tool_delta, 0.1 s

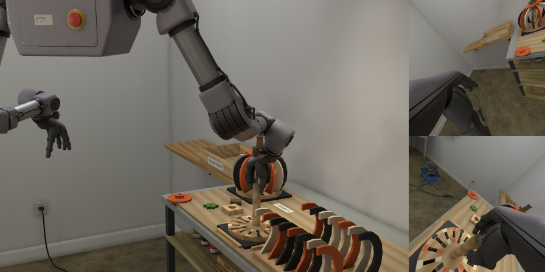R 169 524 1605, 1 100 1, -45 -1 89, 34, tips 15 22 124, 23 71 125, 5 71 125, -11 40 66, -27 38 59. L -525 438 1773, 0 100 0, -29 0 -96, 96, tips 15 12 123, 26 -105 124, 5 -106 125, -16 -106 122, -40 -102 103. Base. Camera 697, 0 21 98, 100 0 0

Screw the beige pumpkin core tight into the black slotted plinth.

R501501499499502442501t500499500i500500500m500500500r500500499l500500500 L500500500 B500500500
